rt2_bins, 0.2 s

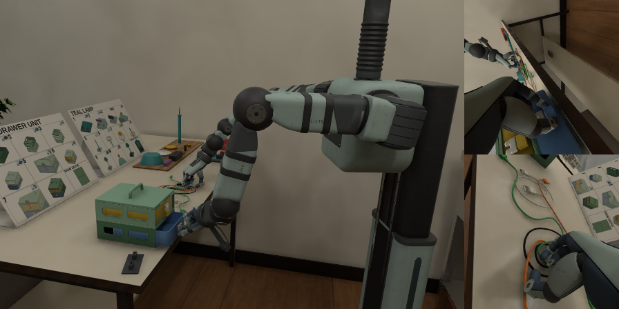R 525 -383 799, 1 0 -100, 90 44 1, 11, tips 14 23 90, 15 55 91, 5 36 62, -8 34 55. L 534 12 826, 77 -16 -62, 21 98 1, 8, tips 13 -23 104, 13 -51 105, 6 -37 56, -9 -36 50. Base. Camera 459 954 1323, -6 -96 -27, -100 5 4

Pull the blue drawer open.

0 127 128 125 128 128 128 218 128 128 128 128 128 128 128 128 128 128 128 128 111 132 128 128 128 128 255 128 128 128 128 128 128 128 128 128 128 128 128 128 128 128
